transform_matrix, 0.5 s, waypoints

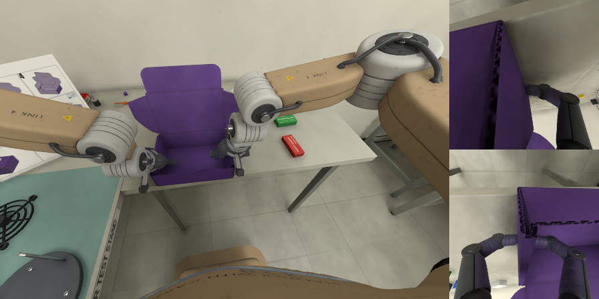R 437 -71 821, 36 11 -92, 1 99 12, 18, tips 0 -17 128, 0 18 128. L 468 160 810, 59 0 -80, 15 98 10, 5, tips 0 8 129, 0 -14 130. Base. Head -9 50. Camera 106 -10 1277, 63 -10 -77, -15 -99 0
right matrix: -0.931 0.009 0.364 0.437 0.053 0.992 0.111 -0.071 -0.360 0.123 -0.925 0.821; gripper: 0.018; thumb: 0.000 -0.017 0.128; index: 0.000 0.018 0.128
left matrix: -0.791 0.146 0.594 0.468 0.178 0.984 -0.004 0.160 -0.585 0.103 -0.804 0.810; gripper: 0.005; thumb: 0.000 0.008 0.129; index: 0.000 -0.014 0.130
base: 0.000 0.000 0.000
head: -0.150 0.881

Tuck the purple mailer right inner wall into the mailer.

right matrix: -0.934 0.007 0.357 0.436 0.099 0.966 0.240 -0.073 -0.343 0.260 -0.903 0.818; gripper: 0.000; thumb: 0.000 -0.005 0.122; index: 0.000 -0.006 0.115
left matrix: -0.789 0.143 0.598 0.469 0.181 0.984 0.004 0.161 -0.587 0.111 -0.802 0.810; gripper: 0.000; thumb: 0.000 0.000 0.123; index: 0.000 0.001 0.122
head: -0.148 0.880
